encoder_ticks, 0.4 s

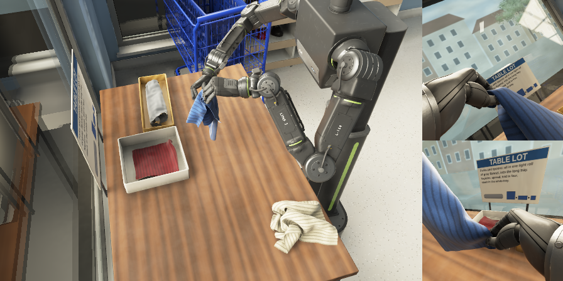R joints 31 56 -59 110 45 -17 66, 495 -110 983, 5 75 -66, 99 6 14, 0, tips 11 33 105, 16 42 105, 4 40 106, -11 38 102, -23 40 92. L joints 22 26 -23 140 10 -71 39, 500 95 1194, 59 -32 -74, -76 8 -64, 0, tips 12 -32 106, 14 -43 105, 3 -40 106, -11 -39 102, -24 -40 92. Torso joints 841. Base. Camera 633 936 1906, -11 -67 -74, -98 20 -3
2397,2682,1377,3295,2560,1852,2794,0,11,33,105,16,42,105,4,40,106,-11,38,102,-23,40,92,2300,2347,1784,3642,2158,1241,2490,0,12,-32,106,14,-43,105,3,-40,106,-11,-39,102,-24,-40,92,841,0,0,2048

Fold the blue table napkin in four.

2404,2661,1352,3264,2589,1872,2784,0,15,53,97,16,29,100,4,33,102,-10,39,102,-23,40,92,2337,2331,1765,3650,2136,1205,2481,0,15,-56,96,17,-30,100,4,-33,103,-11,-39,102,-23,-40,92,841,0,0,2048
